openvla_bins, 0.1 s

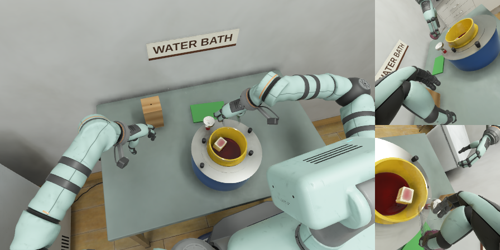R 138 -27 809, 7 21 98, -98 19 3, 46, tips 13 6 104, 18 64 105, 4 65 105. L -136 59 745, -1 52 85, -68 62 -39, 56, tips 12 -5 105, 18 -73 105, 3 -73 105. Base. Camera 870, 1 -52 -85

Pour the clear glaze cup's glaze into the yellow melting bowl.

128 125 129 113 127 128 101 128 128 128 128 128 128 128 128 128 128 128 128 128 128 128 176 128 128 128 128 128 128 128 128 128 128 128 128
